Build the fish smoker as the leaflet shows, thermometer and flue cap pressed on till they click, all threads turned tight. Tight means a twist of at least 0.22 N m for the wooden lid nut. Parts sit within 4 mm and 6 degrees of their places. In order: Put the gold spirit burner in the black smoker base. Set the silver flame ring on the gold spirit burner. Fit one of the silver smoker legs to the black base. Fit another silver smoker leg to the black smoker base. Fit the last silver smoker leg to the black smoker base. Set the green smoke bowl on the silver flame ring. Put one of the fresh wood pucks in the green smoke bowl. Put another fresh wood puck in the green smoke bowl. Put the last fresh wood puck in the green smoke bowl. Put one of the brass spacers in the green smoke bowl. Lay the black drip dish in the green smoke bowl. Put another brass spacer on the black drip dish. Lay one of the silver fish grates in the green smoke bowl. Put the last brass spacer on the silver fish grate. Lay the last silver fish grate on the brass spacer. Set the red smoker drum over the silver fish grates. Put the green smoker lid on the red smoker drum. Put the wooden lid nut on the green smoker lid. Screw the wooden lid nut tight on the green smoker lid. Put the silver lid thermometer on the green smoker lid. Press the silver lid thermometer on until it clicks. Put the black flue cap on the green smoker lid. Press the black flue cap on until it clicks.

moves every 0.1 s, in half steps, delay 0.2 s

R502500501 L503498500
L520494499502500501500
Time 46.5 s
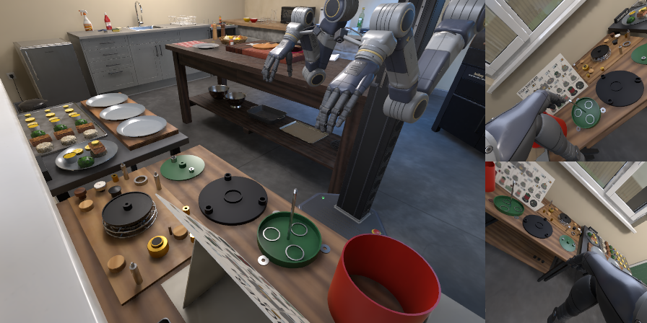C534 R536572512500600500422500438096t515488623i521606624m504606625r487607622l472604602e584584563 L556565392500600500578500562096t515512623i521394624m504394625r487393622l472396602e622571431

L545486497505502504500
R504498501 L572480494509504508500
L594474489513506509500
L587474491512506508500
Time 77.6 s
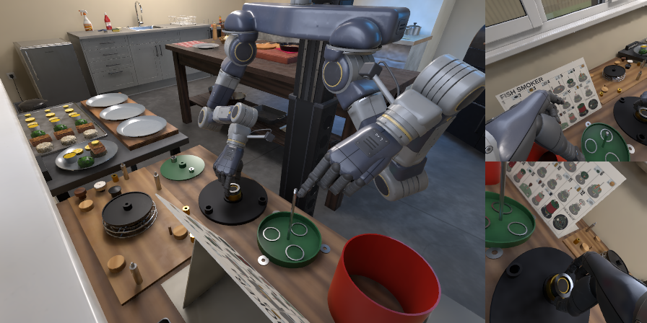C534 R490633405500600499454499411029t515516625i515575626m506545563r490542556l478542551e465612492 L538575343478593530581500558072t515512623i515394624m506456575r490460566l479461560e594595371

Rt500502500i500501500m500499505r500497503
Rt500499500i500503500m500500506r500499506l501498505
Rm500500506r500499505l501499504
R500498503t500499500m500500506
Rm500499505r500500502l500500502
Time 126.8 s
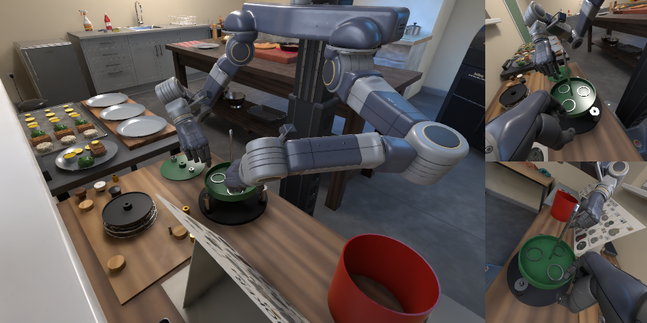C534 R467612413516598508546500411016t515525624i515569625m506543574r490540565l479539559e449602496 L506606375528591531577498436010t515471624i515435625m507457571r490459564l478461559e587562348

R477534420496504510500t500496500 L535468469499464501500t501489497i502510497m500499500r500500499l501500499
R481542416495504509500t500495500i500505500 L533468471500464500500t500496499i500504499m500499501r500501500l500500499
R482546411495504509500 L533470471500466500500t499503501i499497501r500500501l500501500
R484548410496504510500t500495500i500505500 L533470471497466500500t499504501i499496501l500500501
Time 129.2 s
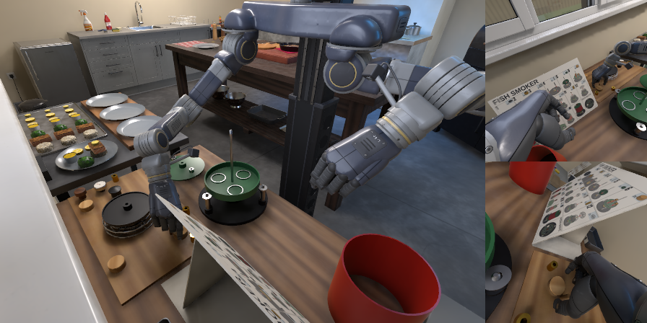C534 R454635366500600500539500408035t515512624i515581625m506544574r490541566l479539559e447591466 L538575343481593533586500551009t515470624i515436626m506456574r490460566l479461560e633546382

R500508500t500504500i500495500r500500501
R501502501i500495500
Rt500504500i500495500m501500500
Rt500504500i500495500
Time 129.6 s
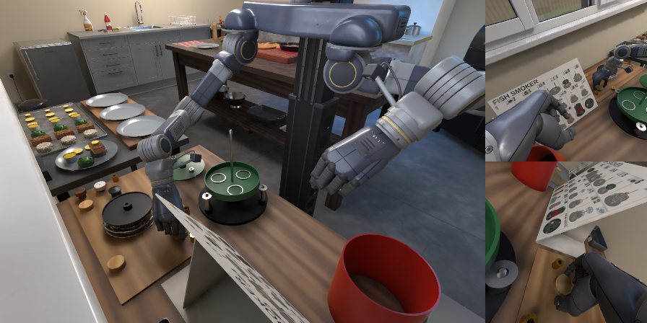C534 R455639367500600500539500408026t515518624i515576625m506544574r490540566l479539559e448593466 L538575343481593533586500551009t515470624i515436626m506456574r490460566l479461560e633546382

Ri500495500
Ri500497499r500500499
Rt501507499i501492498m500500498r500500498l500500499
Rt501513497i501487497m500500497r500500497l501500497
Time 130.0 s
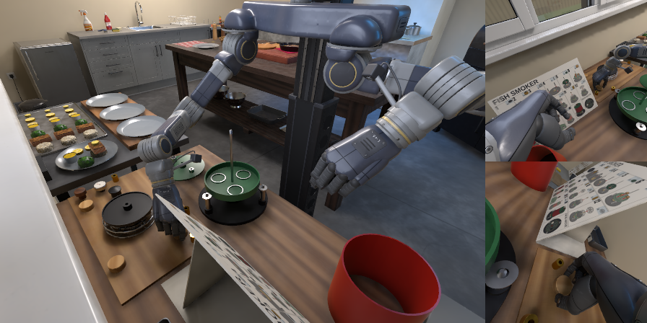C534 R455639367500600500539500408021t515521624i515572626m507544574r490540566l479539559e448593467 L538575343481593533586500551009t515470624i515436626m506456574r490460566l479461560e633546382

Rt501514497i501487497m500500497r500500497
R500494503t501515497i502486497m500500497r500500497l501501497
R500478503i502486497m500500497r500500497
R502458504500498500500m500500497r500500497l500500498
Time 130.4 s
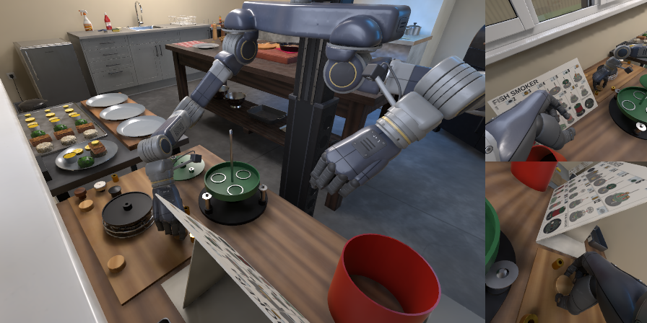C534 R455639367500600500539500408020t515522624i515570625m507544571r490540563l479539557e448593467 L538575343481593533586500551009t515470624i515436626m506456574r490460566l479461560e633546382

R514438514500488500500m500500497r500500497l500500498
R532424525500478500500
R543418530500470500500m500500497r500501497l500501498e479476496
R549420533500464500500
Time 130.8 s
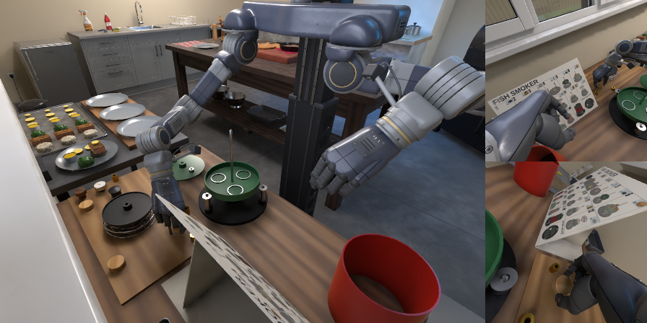C534 R456630368500600500543500410020t515522624i516570625m507544568r490540560l479540554e446591466 L538575343481593533586500551009t515470624i515436626m506456574r490460566l479461560e633546382

R550424534500464500500m500500497l500501498
R550430534500464500500m500501498r499501499
R553446537501464499500
R553464540501464499500
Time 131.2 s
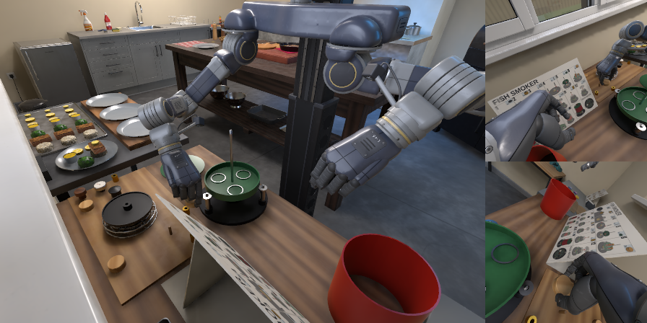C534 R466613374499600499564500423020t515522624i516570625m507544564r490541557l479541552e442586465 L538575343481593533586500551009t515470624i515436626m506456574r490460566l479461560e633546382

R555488544501464499500r500502499l500501500
R556510545500464500500e506508503
R559536548500464500500e510518510
R558550550501466499500
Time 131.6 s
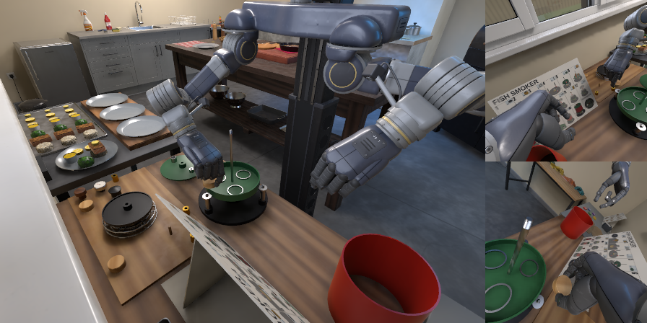C534 R478605383499600500583500443020t515522624i516570625m507545563r490542556l478541551e442585464 L538575343481593533586500551009t515470624i515436626m506456574r490460566l479461560e633546382

R546546541501472499500
R533532529500480500500
R517516517500490500500
hold
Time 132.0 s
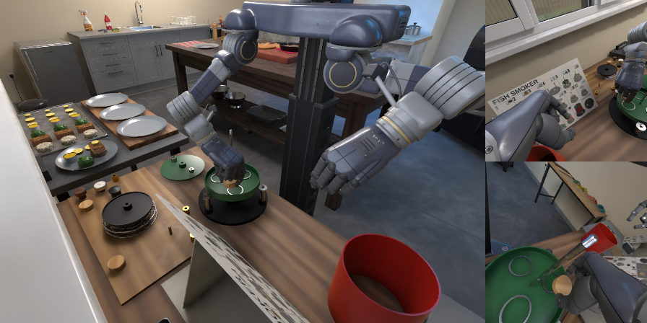C534 R491614392499600500594500466020t515522624i516570625m507545563r490543556l478542551e445590466 L538575343481593533586500551009t515470624i515436626m506456574r490460566l479461560e633546382

R500500503
hold
hold
R501502501
R501508501
